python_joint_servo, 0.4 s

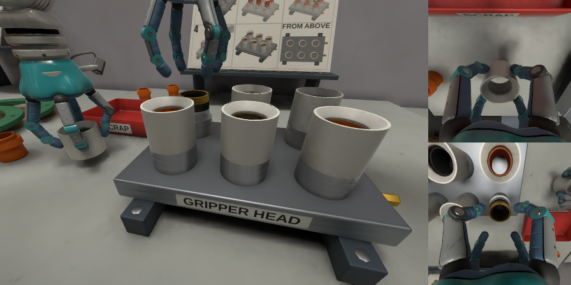R joints 101 9 -69 69 95 -94 37, 427 92 169, 0 1 -100, 74 68 1, 66, tips 0 -40 123, 40 0 123, 0 40 123, -40 0 123. L joints 70 74 -74 122 -94 79 15, 390 295 52, 0 0 -100, 68 -73 0, 52, tips 0 32 122, 31 0 123, 0 -33 123, -34 0 123. Torso joints 405. Base. Head 10 31. Camera 166 15 199, 84 14 -52, 17 -99 0
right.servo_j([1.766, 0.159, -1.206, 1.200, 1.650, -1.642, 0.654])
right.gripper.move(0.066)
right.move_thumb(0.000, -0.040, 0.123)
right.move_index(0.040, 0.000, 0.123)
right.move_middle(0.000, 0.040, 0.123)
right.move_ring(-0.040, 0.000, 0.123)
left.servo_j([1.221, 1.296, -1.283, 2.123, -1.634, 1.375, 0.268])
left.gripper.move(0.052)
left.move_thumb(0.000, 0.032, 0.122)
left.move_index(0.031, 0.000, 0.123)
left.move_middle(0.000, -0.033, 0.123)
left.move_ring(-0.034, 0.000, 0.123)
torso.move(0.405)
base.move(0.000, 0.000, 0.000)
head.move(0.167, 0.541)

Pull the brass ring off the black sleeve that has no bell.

right.servo_j([1.765, 0.162, -1.205, 1.205, 1.649, -1.641, 0.657])
right.move_index(0.039, 0.000, 0.123)
right.move_middle(0.000, 0.039, 0.123)
right.move_ring(-0.039, 0.000, 0.123)
left.servo_j([1.183, 1.273, -1.303, 2.108, -1.685, 1.345, 0.273])
left.gripper.move(0.037)
left.move_thumb(0.000, 0.017, 0.117)
left.move_index(0.010, -0.001, 0.114)
left.move_middle(-0.002, -0.008, 0.113)
left.move_ring(-0.008, -0.001, 0.113)
head.move(0.169, 0.538)
